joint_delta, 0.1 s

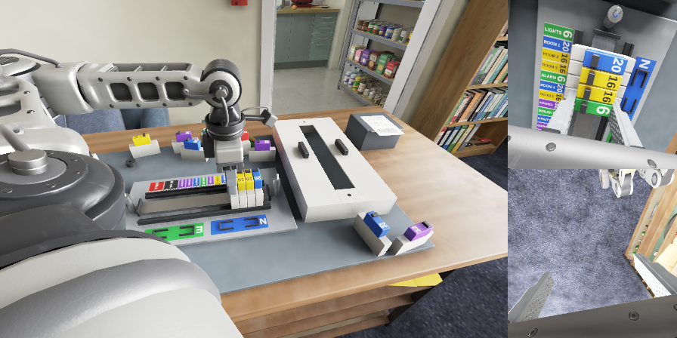R joints 10 121 17 111 -50 101 -153, 298 -357 301, 0 0 -100, 0 100 0, 110. L joints 72 94 -71 131 -89 89 5, 295 364 78, 1 0 -100, -53 -85 0, 42. Torso joints 378. Base. Head 49 40. Camera 96 64 411, 51 57 -64, 75 -66 0

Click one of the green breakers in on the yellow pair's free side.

R501498498502499500501500 L503500504498504506499487 T501 B500500500 E500500
